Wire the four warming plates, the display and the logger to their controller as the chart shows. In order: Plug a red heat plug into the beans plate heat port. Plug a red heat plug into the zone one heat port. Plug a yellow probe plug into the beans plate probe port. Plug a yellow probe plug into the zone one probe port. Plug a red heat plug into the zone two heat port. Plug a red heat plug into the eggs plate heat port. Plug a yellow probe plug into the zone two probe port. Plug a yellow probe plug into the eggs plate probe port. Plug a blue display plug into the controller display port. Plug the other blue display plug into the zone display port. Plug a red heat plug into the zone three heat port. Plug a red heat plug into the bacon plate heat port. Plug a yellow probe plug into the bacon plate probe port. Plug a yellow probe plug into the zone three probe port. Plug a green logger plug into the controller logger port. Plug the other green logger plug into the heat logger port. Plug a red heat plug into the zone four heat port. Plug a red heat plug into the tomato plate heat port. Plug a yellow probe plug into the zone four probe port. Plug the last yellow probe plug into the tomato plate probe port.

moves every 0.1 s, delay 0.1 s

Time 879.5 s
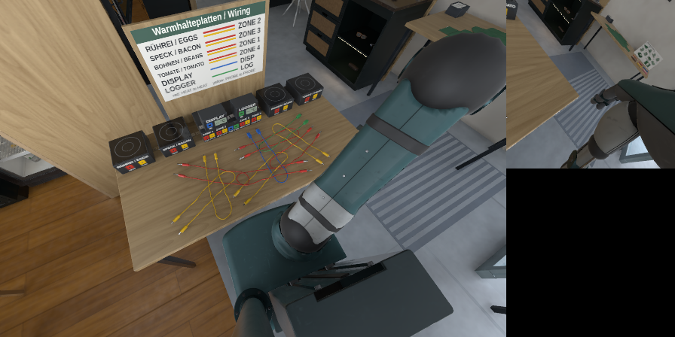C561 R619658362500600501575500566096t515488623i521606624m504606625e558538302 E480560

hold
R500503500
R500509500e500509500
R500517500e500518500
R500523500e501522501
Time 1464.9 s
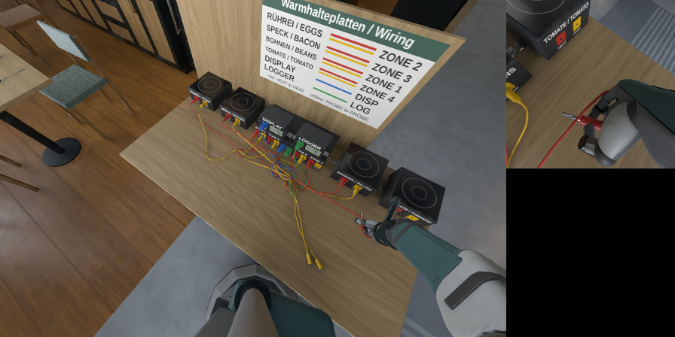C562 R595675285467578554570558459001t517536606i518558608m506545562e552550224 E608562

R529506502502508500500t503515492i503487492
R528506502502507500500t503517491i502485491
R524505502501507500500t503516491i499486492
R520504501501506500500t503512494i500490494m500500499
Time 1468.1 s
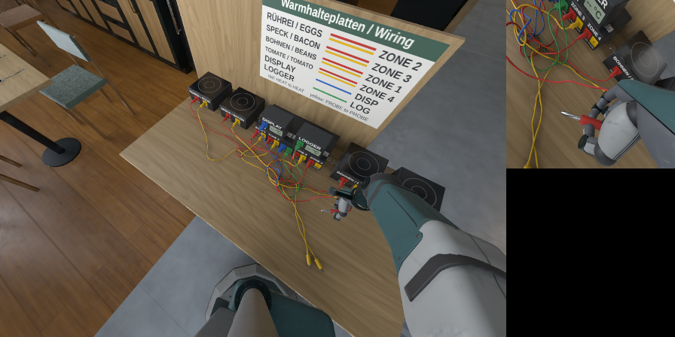C562 R565657289477588458541548577001t517536606i519559608m506545562e536543225 E608562

hold
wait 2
R494493503501506501500
R489485507503513501500
R485479510505519502500
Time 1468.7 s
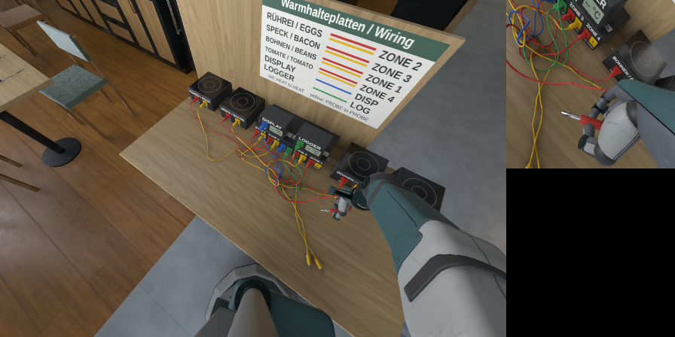C562 R564656289475588459544548576001t517536606i519559608m506545562e535542224 E608562

R484478510506523502500
R489482507506526503500
R496488504505530505500t501508496m500500501
R503495500504532505500
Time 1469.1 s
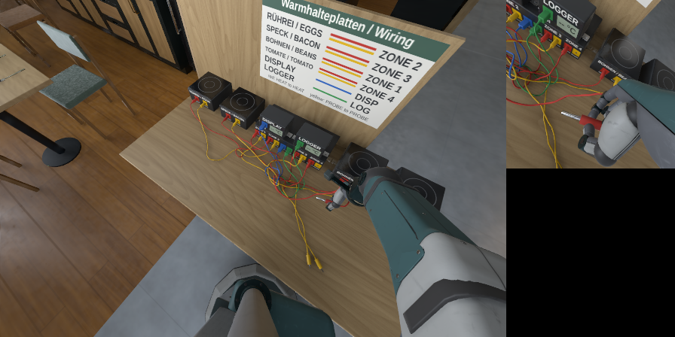C562 R558647294461589477566544561001t517536606i519559608m506545562e530538219 E608562

R508500497504532505500t501509495i501491495
R510501496505532505500t501511494i501489494
R510502495505532506500t501509496i501491496
R510502495505532506500t501511495i502489494
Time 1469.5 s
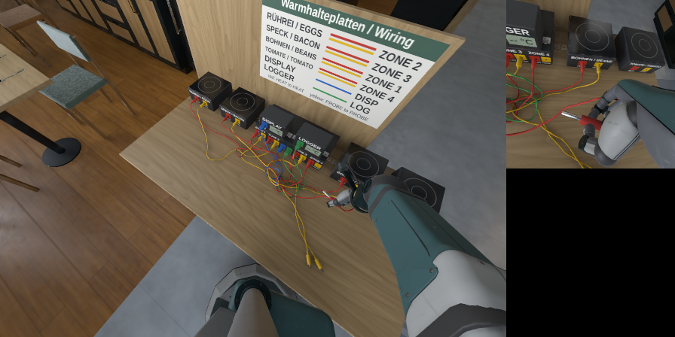C562 R560646295450586506584547527001t516536606i518559607m506545563e530536216 E608562

R509502495505532506500t501509496i502491495m500500499
R509501496505531506500t502511495i502489494
R508501496504528506500t503513494i503487493
R507502497503522504500t502511495i502489494
